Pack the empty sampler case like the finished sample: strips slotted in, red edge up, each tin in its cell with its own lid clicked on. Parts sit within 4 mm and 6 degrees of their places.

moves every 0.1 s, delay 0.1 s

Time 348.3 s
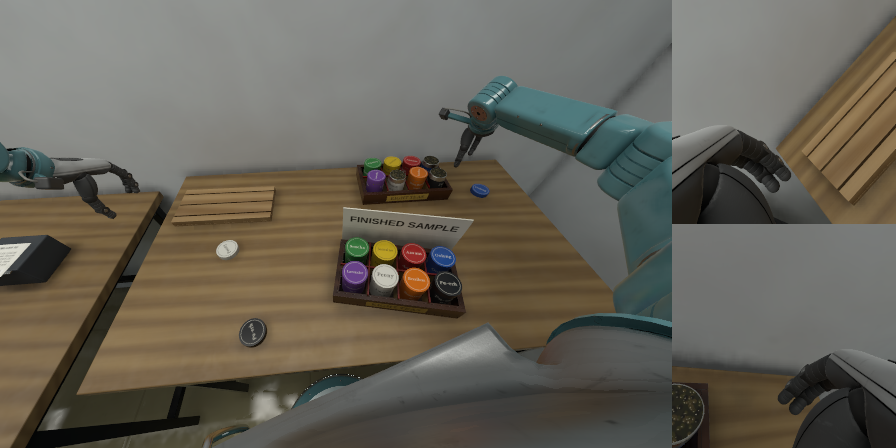C551 R599601397501600499564500577069t515505625i521588625m504589625e609545309 L376594344500600500497500400064t515493625i522413625m504414625e379541248 E480551

R541516483501501501500
R532525487
R521529491
R510526496
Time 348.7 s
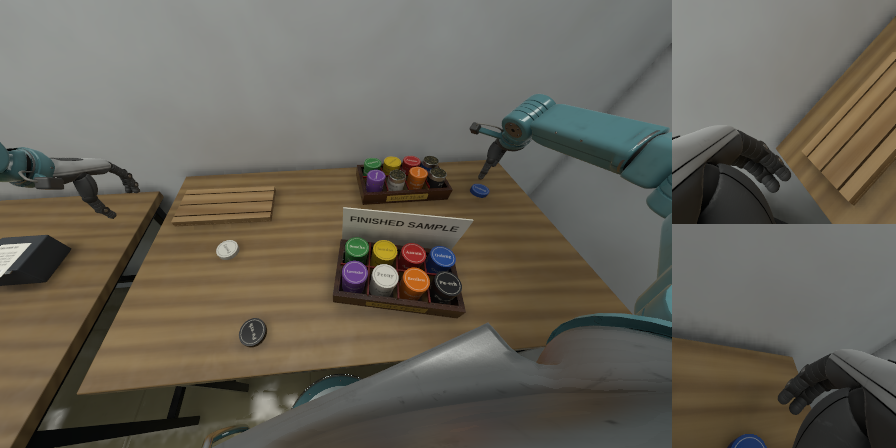C551 R617609389500600500564500577069t515505625i521588625m504589625e617546300 L376593344500600500497500400064t515493625i522413625m504414625e379541248 E480551

R504518498
R500509500
R500502500
hold
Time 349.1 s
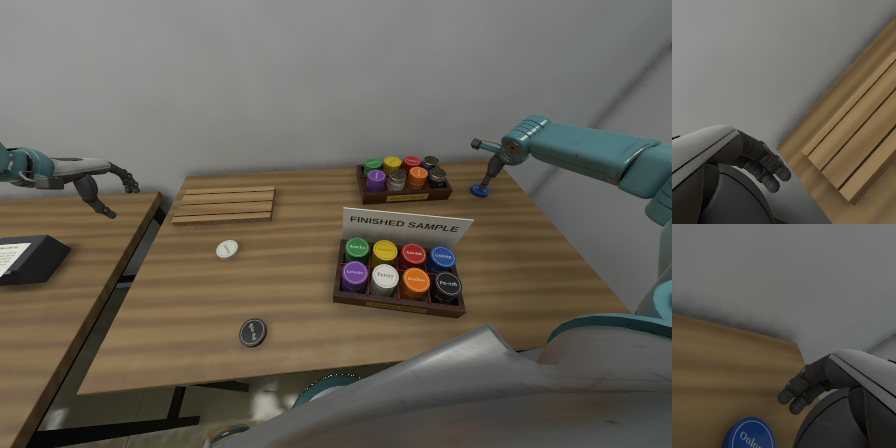C551 R619616389500600500564500577069t515505625i521588625m504589625e617547300 L376594344500600500497500400064t515493625i522413625m504414625e379541248 E480551

hold
R500504500
R500508500
R500510500
R500509500e498499503
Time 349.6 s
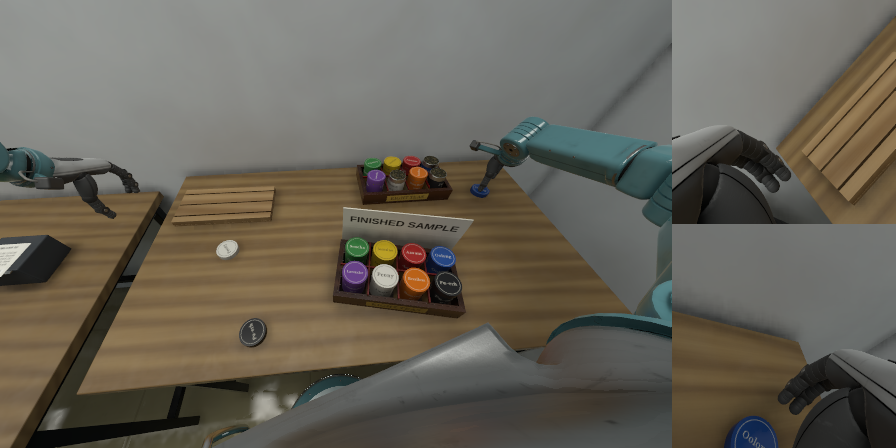C551 R619618389500600500564500577069t515505625i521588625m504589625e616548300 L376594344500600500497500400064t515493625i522413625m504414625e379541248 E480551

R500509500
R500509500
R501510500
R501509500t500502500i500497500m500497500
